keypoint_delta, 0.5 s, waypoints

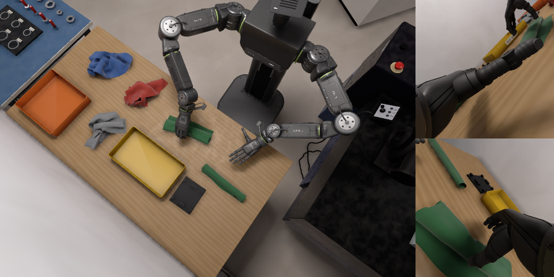R -109 1220 408, 0 100 0, -31 0 -95, 70, tips 13 -2 104, 17 81 105, 4 81 105, -11 81 102, -23 81 89. L 163 1254 296, -35 91 -22, 77 41 48, 81, tips 103 -4 28, 22 -121 81, 4 -129 85, -15 -122 82, -34 -104 71. Base. Camera 2095, 0 96 28, 100 0 0

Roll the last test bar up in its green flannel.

R488498517496503483499498502t500505500i500495500m500495500r500495500l500496502 L474494540511500509516510494t500500500i500500500m500500501r500500500l500500500 B500500500
